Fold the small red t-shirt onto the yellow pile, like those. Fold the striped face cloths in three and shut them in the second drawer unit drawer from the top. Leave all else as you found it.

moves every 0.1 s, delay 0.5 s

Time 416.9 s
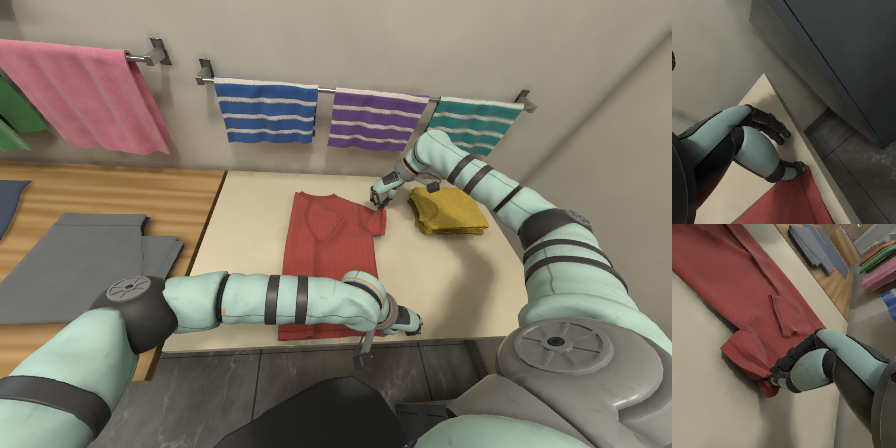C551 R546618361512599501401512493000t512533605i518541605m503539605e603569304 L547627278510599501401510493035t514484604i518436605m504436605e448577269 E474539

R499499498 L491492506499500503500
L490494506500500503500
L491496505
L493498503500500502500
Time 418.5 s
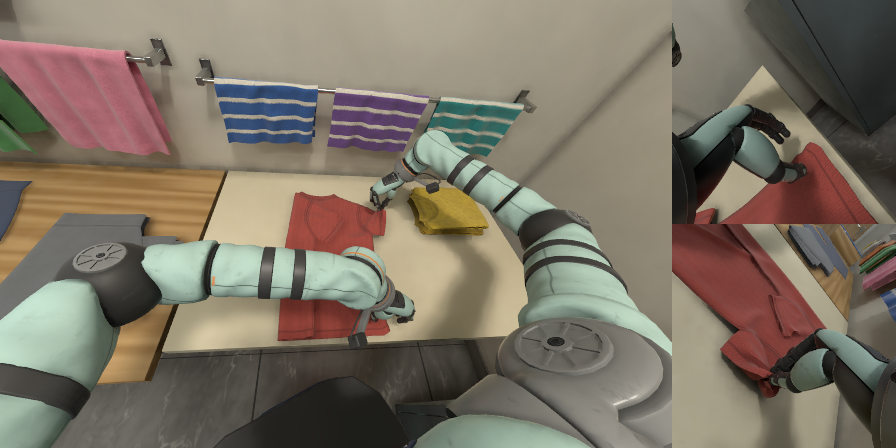C551 R546618361512599501401512493000t512533605i518541605m503539605e603569304 L541621283500600500400500493040t513487604i518434605m504434605e447565273 E474539

L497509498
L498506498
L499504499
hold
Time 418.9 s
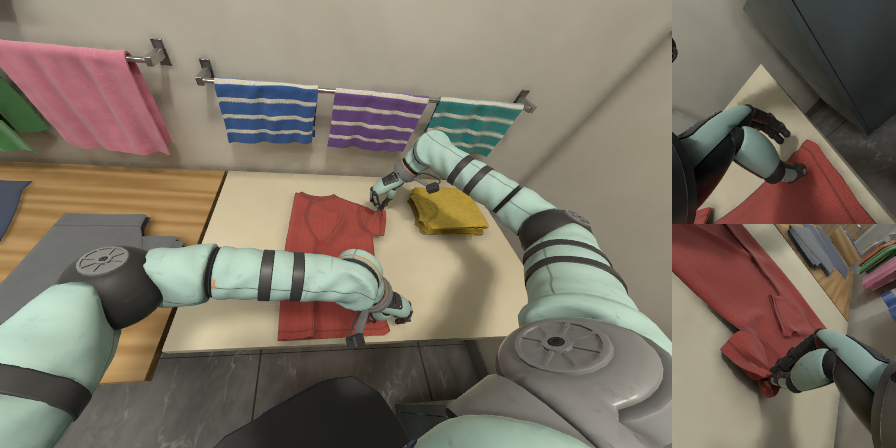C551 R546618361512599501401512493000t512533605i518541605m503539605e603569304 L541624283500600500400500493040t513487604i518434605m504434605e446567273 E474539

hold
hold
hold
L499499498
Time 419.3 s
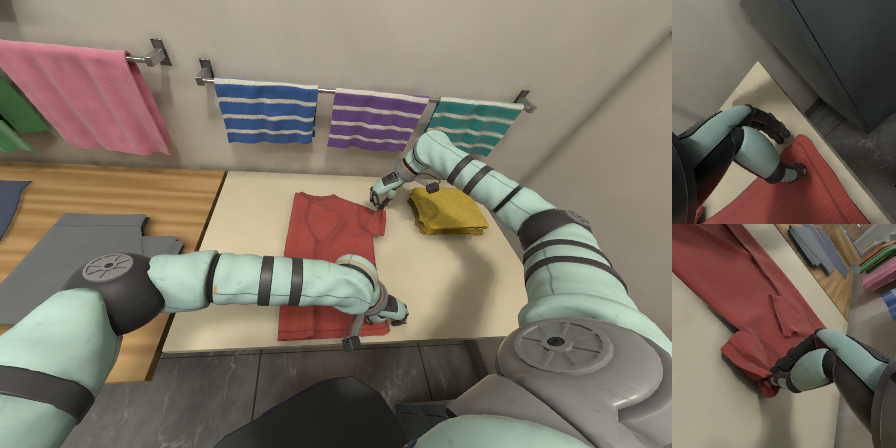C551 R546618361512599501401512493000t512533605i518541605m503539605e603569304 L540628283500600500400500493040t513487604i518434605m504434605e446569272 E474539

L499500498
L499501499
L500501499
L500501499
R500498499
L499501499
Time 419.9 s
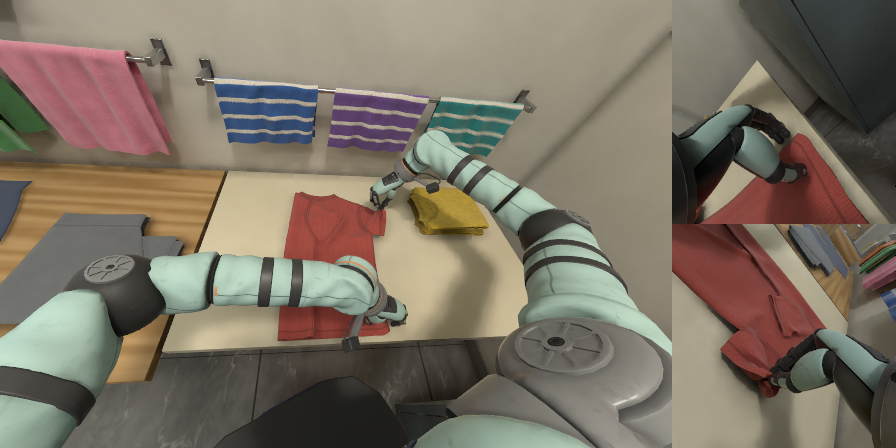C551 R546618361512599501401512493000t512533605i518541605m503539605e603569304 L540629283500600500400500493040t513487604i518434605m504434605e446569272 E474539

hold
hold
hold
Lt499501501
Lt499499501i500501500m500501500
